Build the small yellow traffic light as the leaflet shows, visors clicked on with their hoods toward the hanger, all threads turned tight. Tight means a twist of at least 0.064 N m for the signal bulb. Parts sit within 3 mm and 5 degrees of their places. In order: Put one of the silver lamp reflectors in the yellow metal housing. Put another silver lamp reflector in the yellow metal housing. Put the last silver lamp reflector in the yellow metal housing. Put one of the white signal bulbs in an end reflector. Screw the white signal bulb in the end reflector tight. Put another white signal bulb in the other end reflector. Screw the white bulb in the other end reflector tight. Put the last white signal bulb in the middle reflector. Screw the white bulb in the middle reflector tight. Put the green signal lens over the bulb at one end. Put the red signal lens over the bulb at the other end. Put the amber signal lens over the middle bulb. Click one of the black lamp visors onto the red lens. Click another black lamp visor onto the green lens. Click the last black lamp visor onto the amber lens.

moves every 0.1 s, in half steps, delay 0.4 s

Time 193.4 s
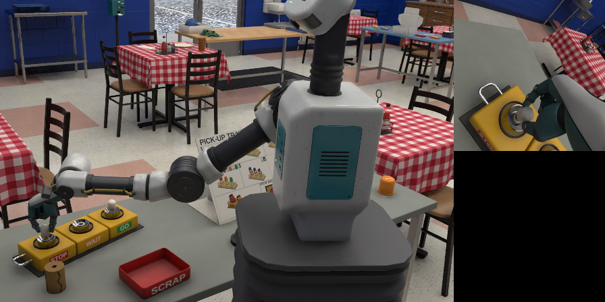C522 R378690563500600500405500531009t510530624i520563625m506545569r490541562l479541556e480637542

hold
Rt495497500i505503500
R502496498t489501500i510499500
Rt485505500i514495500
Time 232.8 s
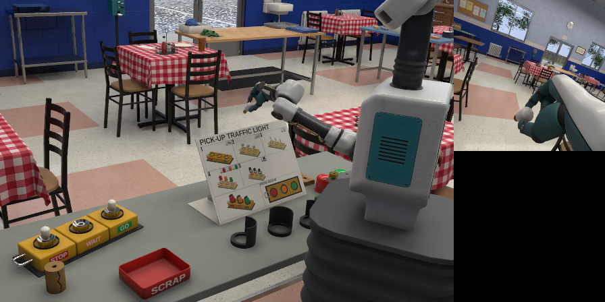C522 R526632693452579539482448584011t515528625i515563625m507545563r490542556l478542551e615642616

hold
B505505505
B514515514
B524525525
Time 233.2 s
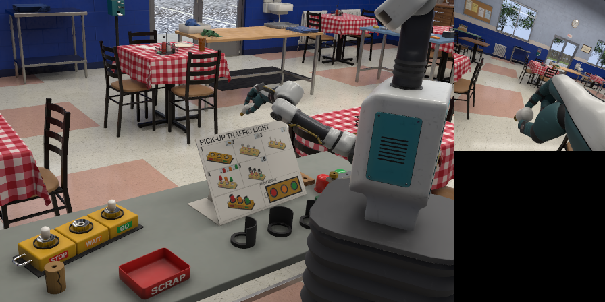C522 R524632691450579536481450584011t515528625i515563625m507545563r490542556l478542551e615642616

B532534533
B538541539
B541546543
B541546544
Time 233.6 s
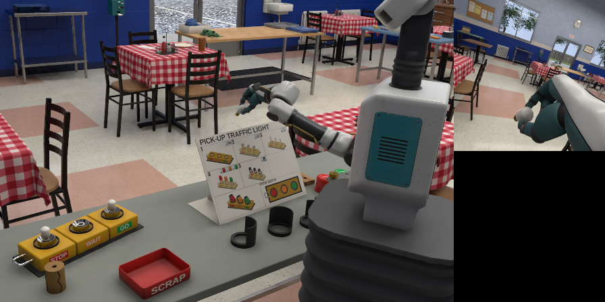C522 R512632686448579534477449583011t515528625i515563625m507545563r490542556l478542551e603643613

B539543541
B535538537
B528530530
R508496503500500502500 B520522522
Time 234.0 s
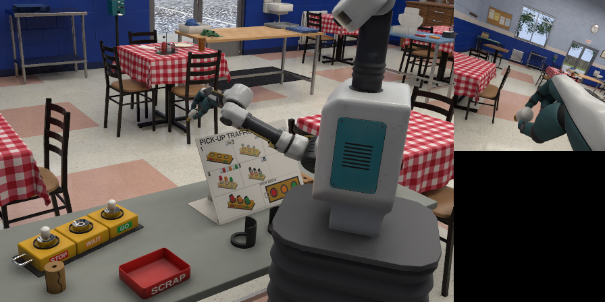C522 R471632666446579528468450580011t515528625i515563625m507545563r490542556l478542551e577643606

R506496501 B510511511
Rt500512497r500501499
hold
hold
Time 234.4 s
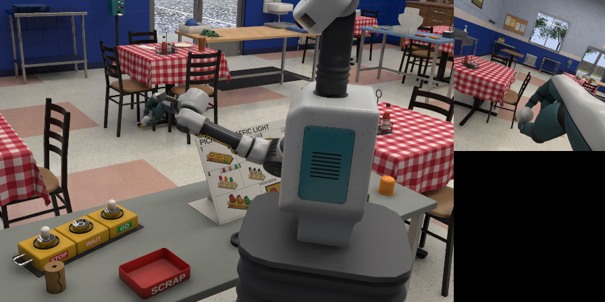C522 R437632644443579523460450577011t515528625i515563625m507545563r490542556l478542551e548642596

hold
hold
hold
hold
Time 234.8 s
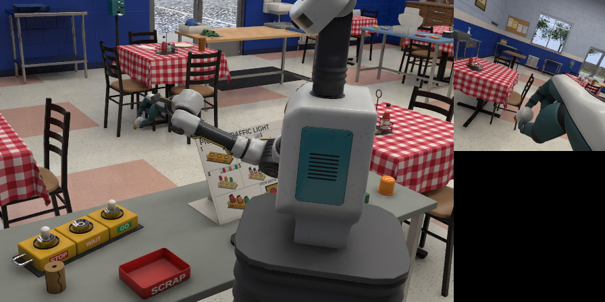C522 R436632643442579522460449576011t515528624i515563625m507545563r490543556l478542551e543642593

hold
hold
hold
R499498494
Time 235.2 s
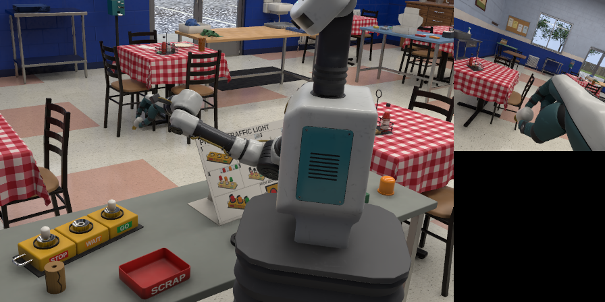C522 R434632642443579522460449576011t515528624i515563625m507545563r490543556l478542551e542642592

R487508477500498500500
R475522457498494500500
R458538430498490500500
R446544411496486500500
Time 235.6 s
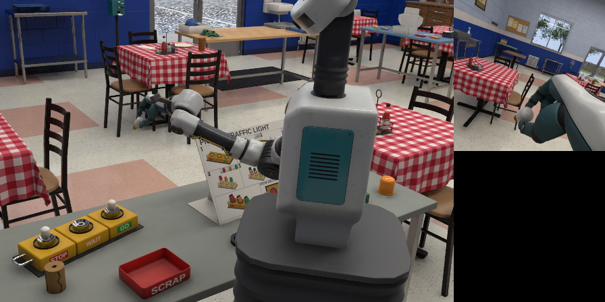C522 R434632643442579522460449576011t515528624i515563625m507545563r490543556l478542551e542642593

R436534396496484500500
R431516389496484502500
R429504385494484503500
R431506387494482499500
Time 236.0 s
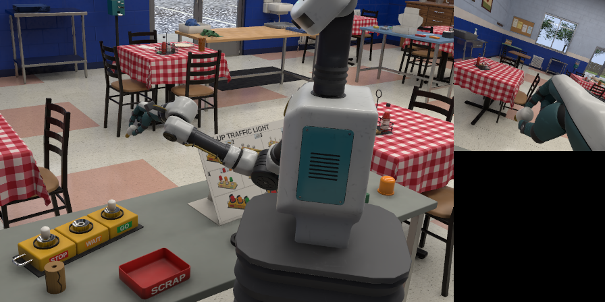C522 R428638633442579518456450575011t515528624i515563625m507545563r490543556l478542551e537647586

R436530398494484483500
R442560414496488466500
R450588431497490452500
R460604444498492444500
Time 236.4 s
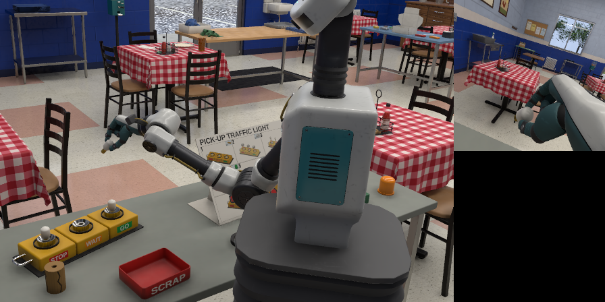C522 R413642611439579509448452571011t515528624i515563625m507545563r490543556l478542551e524654566

R467604453500494444500
R469598457500496446500
R476586464501496456500
R481576472500498466500
